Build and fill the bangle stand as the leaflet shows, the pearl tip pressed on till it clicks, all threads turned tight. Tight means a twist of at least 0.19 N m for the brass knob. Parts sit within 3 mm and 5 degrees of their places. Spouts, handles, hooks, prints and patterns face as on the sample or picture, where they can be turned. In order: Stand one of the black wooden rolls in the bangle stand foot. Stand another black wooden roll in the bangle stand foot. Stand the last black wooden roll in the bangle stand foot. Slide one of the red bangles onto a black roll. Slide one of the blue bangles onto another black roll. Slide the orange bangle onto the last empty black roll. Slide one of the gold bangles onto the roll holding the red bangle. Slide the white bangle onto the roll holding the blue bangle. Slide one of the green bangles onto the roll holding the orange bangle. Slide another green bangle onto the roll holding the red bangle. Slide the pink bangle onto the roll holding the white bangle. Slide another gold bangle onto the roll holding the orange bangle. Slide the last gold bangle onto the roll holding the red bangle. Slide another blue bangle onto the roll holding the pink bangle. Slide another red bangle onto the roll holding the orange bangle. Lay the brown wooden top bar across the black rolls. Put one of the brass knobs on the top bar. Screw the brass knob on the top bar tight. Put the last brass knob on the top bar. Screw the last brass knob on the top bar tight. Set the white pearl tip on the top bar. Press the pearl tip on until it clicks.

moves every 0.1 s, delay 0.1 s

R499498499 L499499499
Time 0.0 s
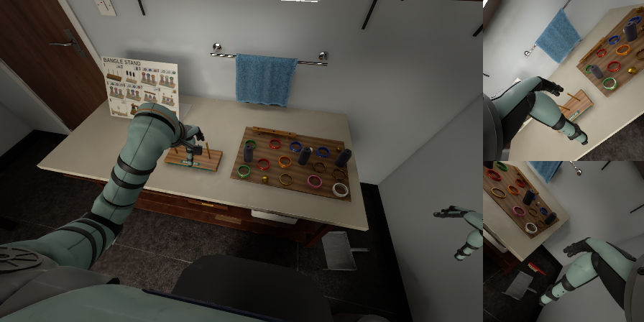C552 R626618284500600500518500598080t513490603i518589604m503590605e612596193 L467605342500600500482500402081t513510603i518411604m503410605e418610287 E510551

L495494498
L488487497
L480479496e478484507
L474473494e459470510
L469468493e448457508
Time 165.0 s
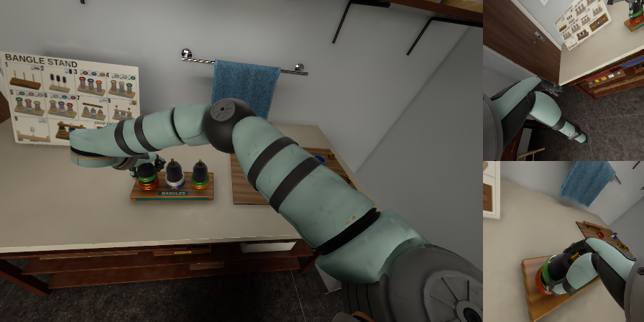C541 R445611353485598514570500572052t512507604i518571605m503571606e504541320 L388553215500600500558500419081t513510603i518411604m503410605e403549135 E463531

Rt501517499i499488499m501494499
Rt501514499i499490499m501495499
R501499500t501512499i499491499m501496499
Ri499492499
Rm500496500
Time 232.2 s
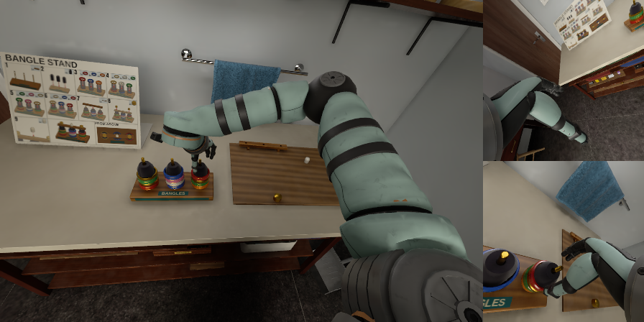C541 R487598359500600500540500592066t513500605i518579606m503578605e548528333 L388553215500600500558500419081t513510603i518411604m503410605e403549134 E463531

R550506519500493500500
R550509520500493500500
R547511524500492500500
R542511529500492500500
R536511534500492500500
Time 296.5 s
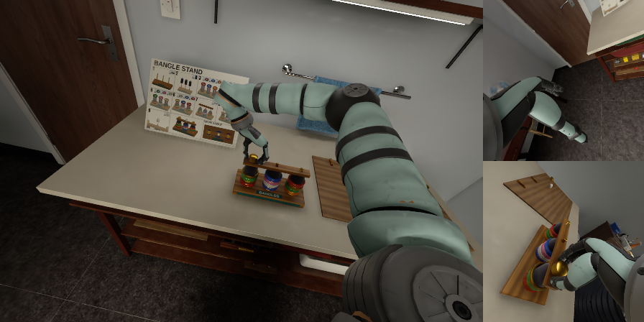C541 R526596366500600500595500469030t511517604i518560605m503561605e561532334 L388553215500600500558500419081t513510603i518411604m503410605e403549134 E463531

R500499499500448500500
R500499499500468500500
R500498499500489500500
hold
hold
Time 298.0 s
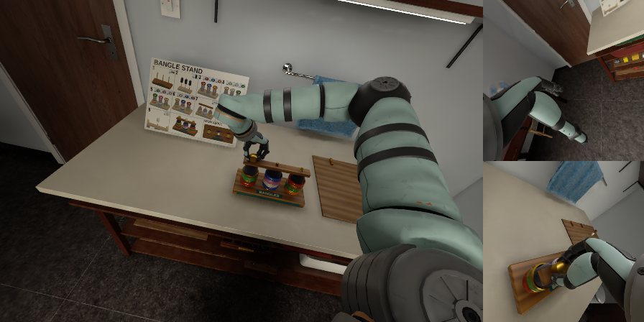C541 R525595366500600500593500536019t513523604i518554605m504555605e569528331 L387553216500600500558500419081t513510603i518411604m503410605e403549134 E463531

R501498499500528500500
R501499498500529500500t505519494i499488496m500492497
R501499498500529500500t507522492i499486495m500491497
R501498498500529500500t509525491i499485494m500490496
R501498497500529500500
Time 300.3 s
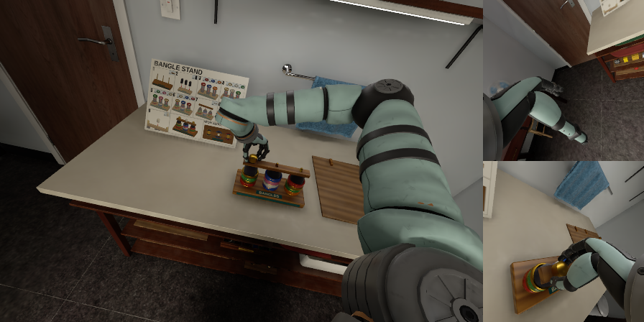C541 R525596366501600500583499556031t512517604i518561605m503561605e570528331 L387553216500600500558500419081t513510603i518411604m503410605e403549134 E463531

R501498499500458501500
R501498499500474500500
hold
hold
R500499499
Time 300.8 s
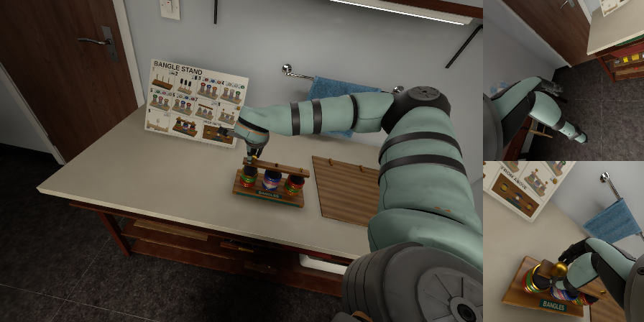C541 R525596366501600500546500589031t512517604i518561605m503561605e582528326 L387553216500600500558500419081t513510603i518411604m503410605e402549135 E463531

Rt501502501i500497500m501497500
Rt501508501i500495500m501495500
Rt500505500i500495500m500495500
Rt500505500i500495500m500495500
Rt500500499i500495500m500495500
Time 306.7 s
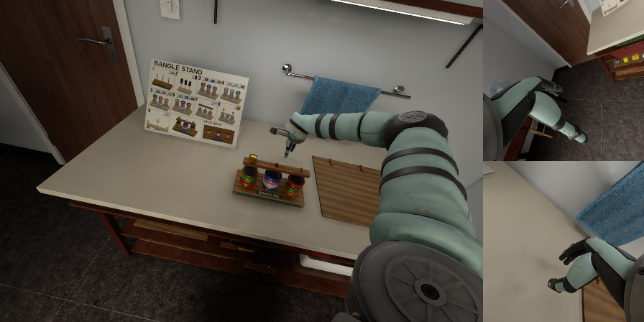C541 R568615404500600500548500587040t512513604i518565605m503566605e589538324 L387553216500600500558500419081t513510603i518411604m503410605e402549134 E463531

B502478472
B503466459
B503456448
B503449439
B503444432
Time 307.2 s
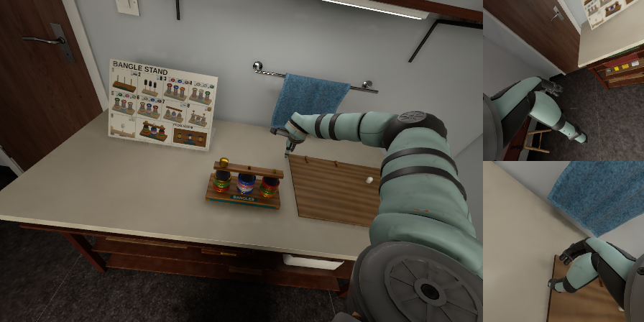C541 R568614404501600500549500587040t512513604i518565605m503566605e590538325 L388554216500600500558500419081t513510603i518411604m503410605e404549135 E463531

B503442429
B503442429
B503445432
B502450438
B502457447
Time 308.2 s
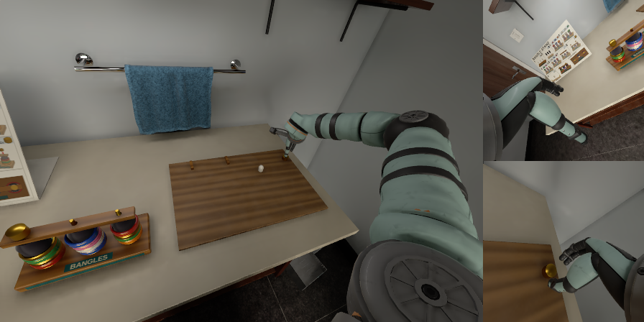C541 R567615403500600500548500588040t512513604i518565605m503566605e588537323 L387553215500600500558500419081t513510603i518411604m503410605e401550133 E463531

hold
hold
hold
hold
hold
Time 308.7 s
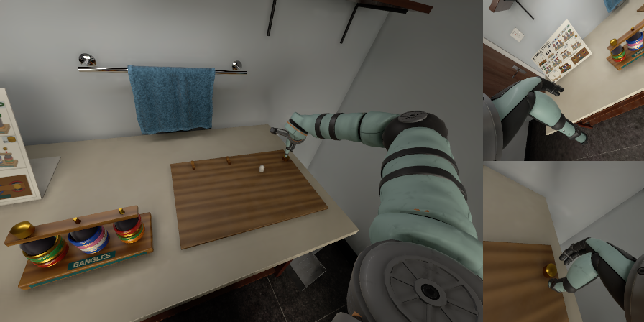C541 R568615404500600500549500587040t512513604i518565605m503566605e589538324 L387553216500600500558500419081t513510603i518411604m503410605e402549134 E463531

hold
R502502503
R504506506
R503504504
R501500501
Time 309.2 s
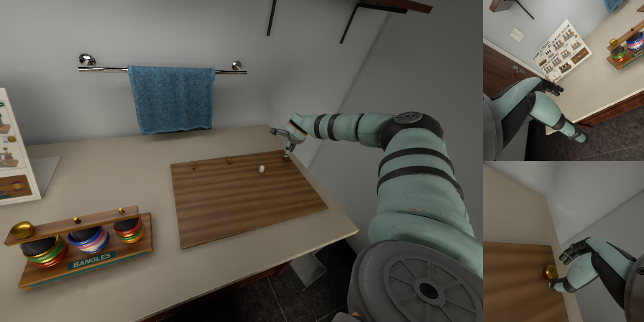C541 R568616405500600500548500587040t512513604i518565605m503566605e588539325 L387553216500600500558500419081t513510603i518411604m503410605e402549134 E463531

hold
hold
hold
hold
hold
R501506499
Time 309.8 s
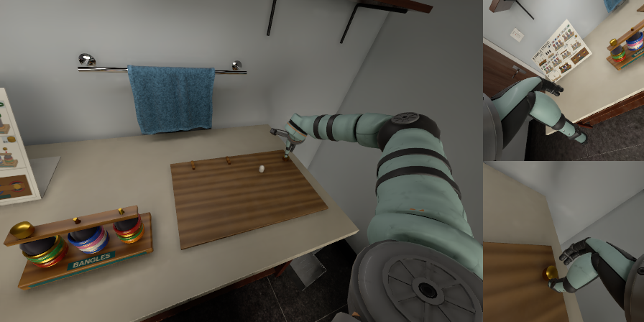C541 R568617406500600500548500587040t512513604i518565605m503566605e588539325 L387553216500600500558500419081t513510603i518411604m503410605e402549134 E463531

R501513499
R501515499
R500513499501500501500
R501506499
hold
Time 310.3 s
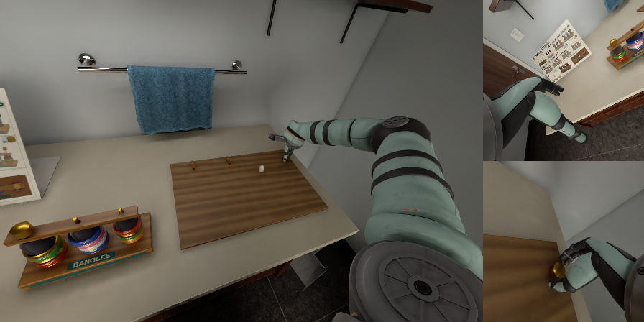C541 R569623406500600500549500587040t512513604i518565605m503566605e587542326 L387553216500600500558500419081t513510603i518411604m503410605e402549134 E463531

R500498499
hold
Rt501503500i500498500m500497500
Rt501509500i500492500m500492500
Rt501512500i500489500m500488500
Rt500501500i500499500m500499500
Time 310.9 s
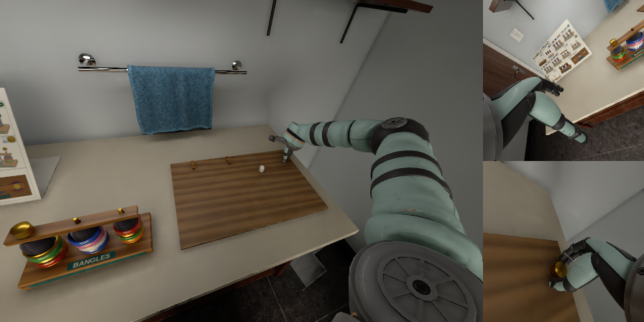C541 R569624406500600501548500587035t513515604i518563605m503563605e587542327 L387553216500600500558500419081t513510603i518411604m503410605e402549134 E463531

Rt500505499i500498499m500500499
Rt501509498i500496499m500500499
Rt501517496i500489498m500494499
Rm500494499
Ri499489497
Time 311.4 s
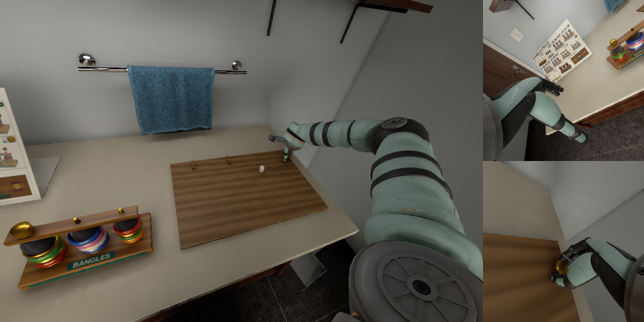C541 R569624406500600501548500587021t513524604i518558605m503557604e587542327 L387553216500600500558500419081t513510603i518411604m503410605e402549134 E463531

Ri499488497m501495499
Rt502513496
R501497499i500489497
R501491499
R499483498500499500500
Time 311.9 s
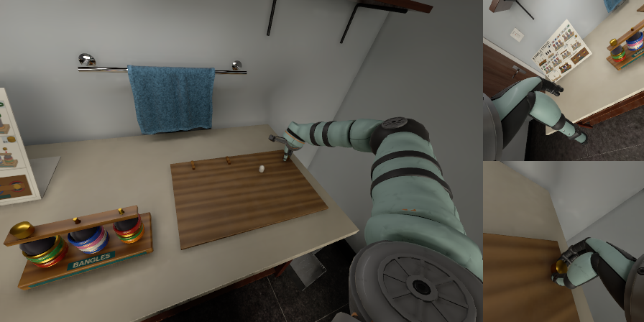C541 R569624406500600501548500587019t513524604i518557605m504555605e587542326 L387553216500600500558500419081t513510603i518411604m503410605e402549134 E463531

R491479492500496500500
R481480484500492500500
R471482476500488500500
R464485470500486500500
R461487468499484500500
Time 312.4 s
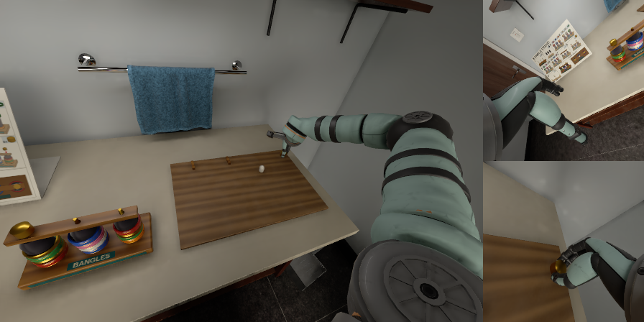C541 R561615400500600501538499592019t513524604i518557605m504555605e591537323 L387553216500600500558500419081t513510603i518411604m503410605e402549134 E463531

R460488467499482500500
R461488468500481500500t502514496m500499499
R462489469500482501500
R463490469499482501500
R463490470499482500500
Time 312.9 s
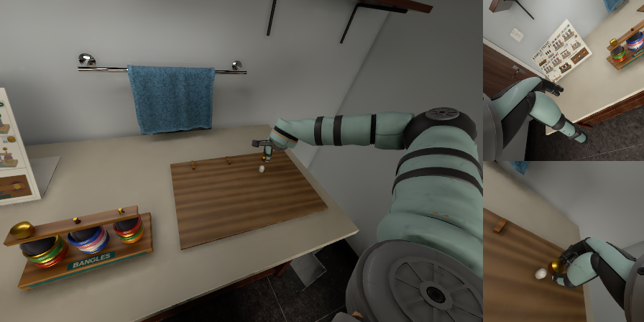C541 R539609383500600501506499600017t513525604i518557605m504553604e594533320 L387553216500600500558500419081t513510603i518411604m503410605e402549134 E463531

R464490470499481500500e493494503
R465490471499481501500e494495503
R465490471499482501500
R465491471500482500500
R466491472500482500500
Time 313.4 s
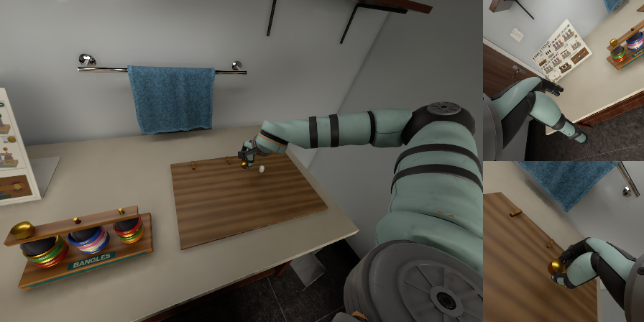C541 R519604367500600500472500596017t513525604i518557605m504553604e592531321 L387553216500600500558500419081t513510603i518411604m503410605e402549135 E463531

R467490472499482501500
R466490472499481501500t504513496i499488496m499500500
R466490472500482500500
R466490472500482500500e481495509
R466490472500482500500i499488497m500499500
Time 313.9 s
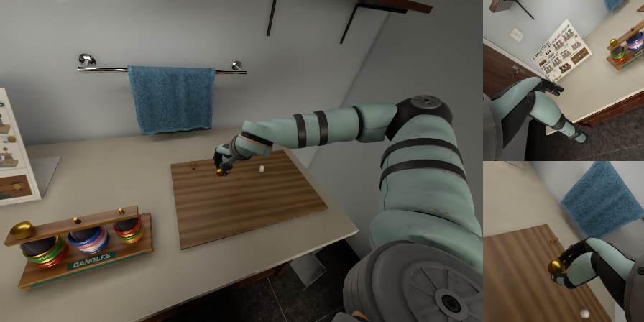C541 R500599352500600500440500580018t513525604i518557605m503553604e585531326 L387553216500600500558500419081t513510603i518411604m503410605e402549134 E463531

R466490471500482500500
R465490471499482501500
R465490470499482501500t502513496i499486496m500498499
R464490469500482501500
R462490469500482501500
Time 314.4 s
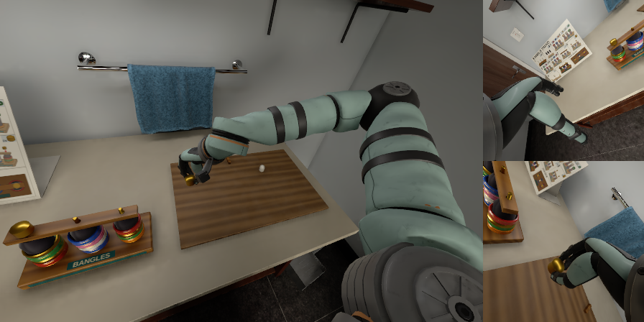C541 R480594336500600500417500555017t514525604i518558605m503552604e571529330 L387553216500600500558500419081t513510603i518411604m503410605e403549134 E463531

R461490469500482500500
R462490468500483500500
R464492470499485501500
R469494474499487501500
R475496479500490501500e471498498
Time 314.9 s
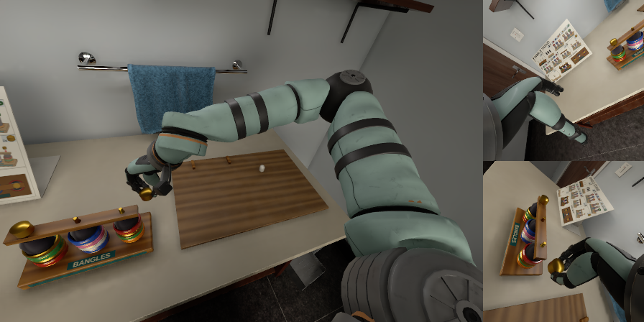C541 R459590319500600500403500525017t514525604i518557605m503551603e551528333 L388553216500600500558500419081t513510603i518411604m503410605e403549134 E463531

R483500485500494501500
R490502490500497501500
hold
R500499499
hold
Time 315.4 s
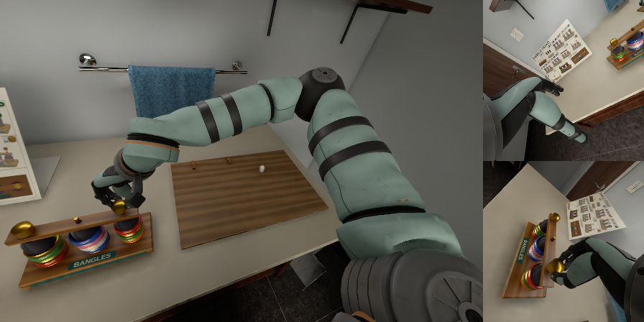C541 R450591312500600500401500515017t514525604i518557605m503551603e541528333 L387553216500600500558500419081t513510603i518411604m503410605e403549135 E463531

hold
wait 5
R503499500
hold
R502498500
R502498500
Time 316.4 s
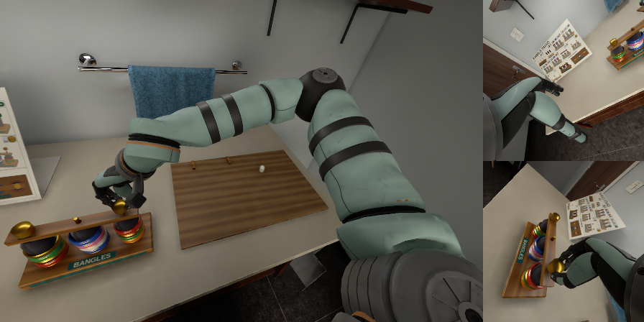C541 R450591312500600500401500515017t514525604i518557605m503551603e541528333 L387553216500600500558500419081t513510603i518411604m503410605e403549134 E463531

hold
hold
R500500499
R498501499
R498502499
R500502500
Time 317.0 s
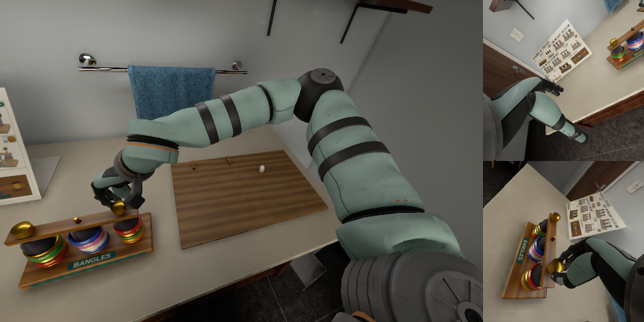C541 R449592312500600499401500515017t514525604i518557605m503551603e540529333 L387553216500600500558500419081t513510603i518411604m503410605e403549134 E463531

R501503500t501513497
R501504500
R501505500500500499500
R502505500
R502502499
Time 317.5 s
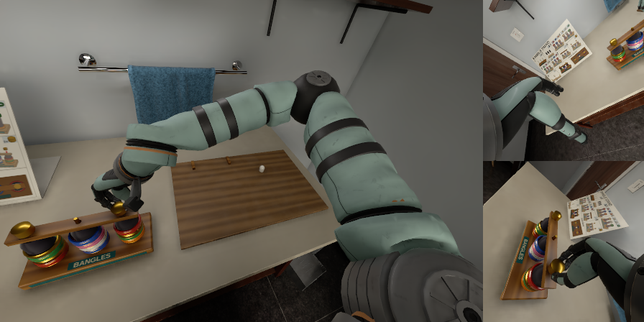C541 R449594312500600500401500515017t512525604i518557605m503551603e539530333 L387553216500600500558500419081t513510603i518411604m503410605e403549134 E463531

hold
hold
hold
R501502498500524499500t504514496i499486496m501498500
R500502498500549499500
R500500497501557500500t506515496
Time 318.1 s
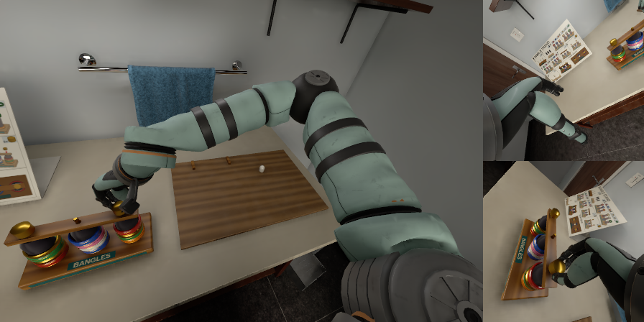C541 R448594312501600499404501529017t511525604i518557605m503552603e537529332 L387553216500600500558500419081t513510603i518411604m503410605e403549134 E463531

R499501498501558501500
R499501499501559500500
R499501499501558500500t508517495
R499501500501558500500
R499501500500558500500
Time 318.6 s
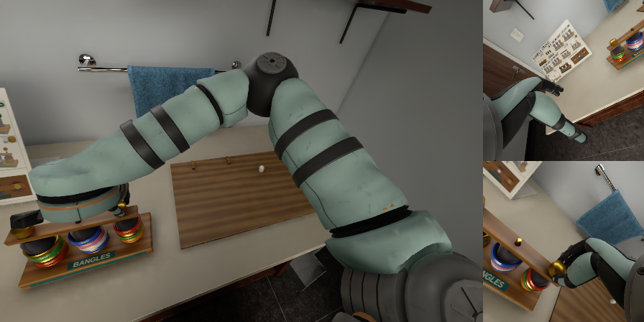C541 R448594312500600499482501598017t510523604i518555605m504551604e514524323 L387553216500600500558500419081t513510603i518411604m503410605e402549135 E463531

R499501501500558500500t510517495i499489497e467512479
R500501502501558500500
R500501502501559500500
R500501502500559500500
R501501503500558500500
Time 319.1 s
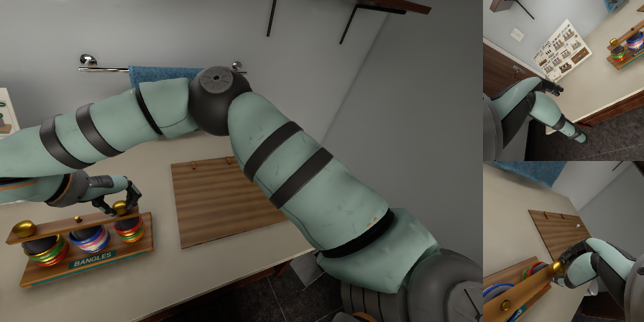C541 R449594312500600500580500560017t510523604i518555605m504551604e498529313 L387553216500600500558500419081t513510603i518411604m503410605e403549136 E463531

R501501504500558500500t511516495
R502501504501558500500
R503501503501558500500e508523513
R503501503500558500500
R504501504500555500500
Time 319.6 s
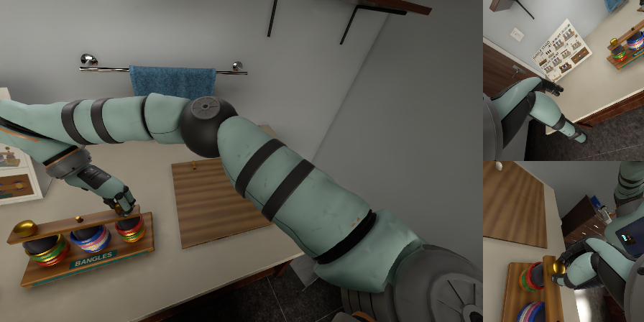C541 R449594311500600500590500457017t511523604i518555605m504551604e498539315 L388554216500600500558500419081t513510603i518411604m503410605e403549136 E463531

R505501504500535500500
Rt502517494i499490496
hold
R505501503500501500500
R503498500500500500500t506517495i499489497
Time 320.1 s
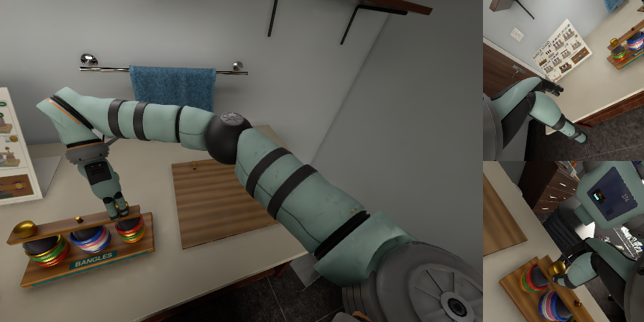C541 R449594312500600500556500417017t509524604i518555605m503552604e505548321 L388554216500600500558500419081t513510603i518411604m503410605e404549135 E463531

R502498500
hold
hold
R502498499t508516496
hold
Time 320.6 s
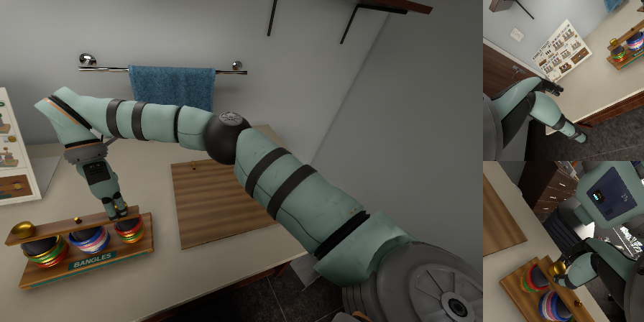C541 R448594311500600500557500417017t508524604i518556605m504552604e504548320 L388553216500600500558500419081t513510603i518411604m503410605e403549135 E463531

hold
hold
R502498499t507517495
hold
hold
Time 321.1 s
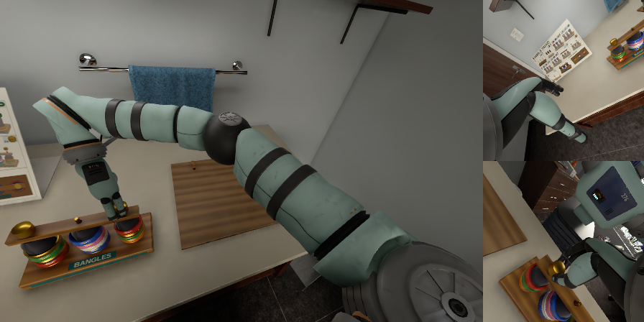C541 R448594311500600500556500417017t511524604i518556605m504551604e504548320 L388553216500600500558500419081t513510603i518411604m503410605e403549134 E463531

hold
hold
R505500501t503510497i500493498m500499499
R506501503t500501500i500499500m500500499
R506501503t500499500i500501500m500501500
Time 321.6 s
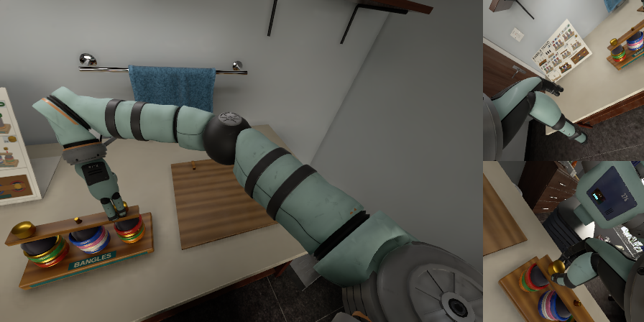C541 R448594311500600500557500418017t512523604i518556605m504551604e504548320 L388553216500600500558500419081t513510603i518411604m503410605e403549134 E463531

R505501503500497500500t501499500i500502500m500502500
R504501502500477500500t502499500i500503500m500502501
R503500501500455500500t502498500i500503500m501503500
R502498500500445500500t502497500i500503500m501503500
R501497499500444500500i500501500
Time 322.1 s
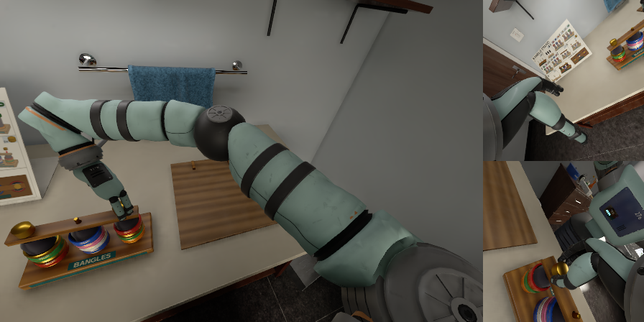C541 R449595312500600500581500442025t511520605i518559605m503555605e499541315 L388553216500600500558500419081t513510603i518411604m503410605e403549134 E463531

R501498500500444500500t500498500
R502498500500443500500m500502500
R502498500500444500500m500502501e507482501
R501498500500444501500t500501500m499502501
R501499500500444501500i500501500
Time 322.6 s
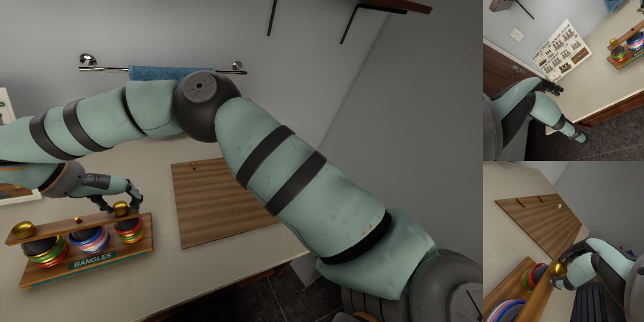C541 R449594312500600500589500545029t512517605i518560605m504559604e497528310 L388553216500600500558500419081t513510603i518411604m503410605e403549135 E463531

R501498499500445500500m500501500
R501498499500445500500m500501500e524489516
R501499499500445500500
R501499499499445500500
R501499499499444500500e540504526
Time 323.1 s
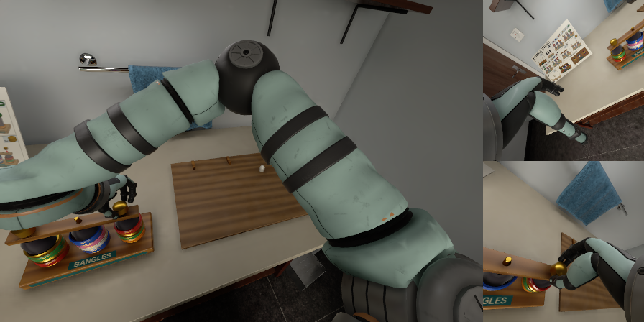C541 R448595312500600500502500600030t512518605i518561605m503560605e509520318 L388553216500600500558500419081t513510603i518411604m503410605e403549135 E463531

R502499500499444501500
R502499500499445501500
R502498500499445500500
R501498500499449500500
R501498501499468502500
